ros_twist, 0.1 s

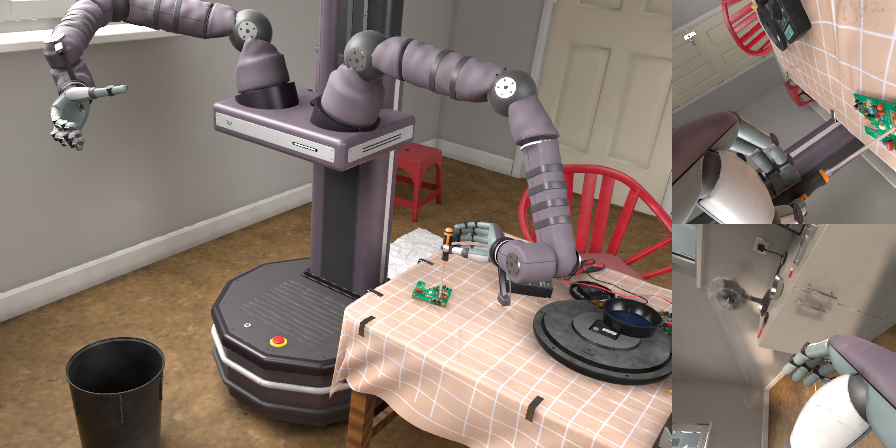R 676 -23 448, -6 99 16, 91 12 -41, 114, tips 15 -24 137, 21 109 141, 4 109 141, -13 110 136, -28 111 118. L 137 483 158, 6 -97 -22, 99 4 11, 12, tips 17 -28 139, 23 -56 141, 4 -55 140, -12 -53 136, -28 -53 121. Camera 1389 1103 810, -73 -55 -41, -63 78 7

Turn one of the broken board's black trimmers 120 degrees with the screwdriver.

right_twist: {linear: {x: 0.000, y: 0.000, z: 0.000}, angular: {x: 0.00, y: 0.00, z: 0.00}}
right_gripper: {position: 0.114}
right_thumb: {thumb_x: 0.000, thumb_y: 0.000, thumb_z: 0.000}
right_index: {index_x: 0.000, index_y: 0.000, index_z: 0.000}
right_middle: {middle_x: 0.000, middle_y: 0.000, middle_z: 0.000}
right_ring: {ring_x: 0.000, ring_y: 0.000, ring_z: 0.000}
right_little: {little_x: 0.000, little_y: 0.000, little_z: 0.000}
left_twist: {linear: {x: 0.000, y: 0.000, z: 0.000}, angular: {x: 0.00, y: 0.00, z: 0.00}}
left_gripper: {position: 0.000}
left_thumb: {thumb_x: 0.000, thumb_y: 0.000, thumb_z: 0.000}
left_index: {index_x: 0.000, index_y: 0.000, index_z: 0.000}
left_middle: {middle_x: 0.000, middle_y: 0.000, middle_z: 0.000}
left_ring: {ring_x: 0.000, ring_y: 0.000, ring_z: 0.000}
left_little: {little_x: 0.000, little_y: 0.000, little_z: 0.000}
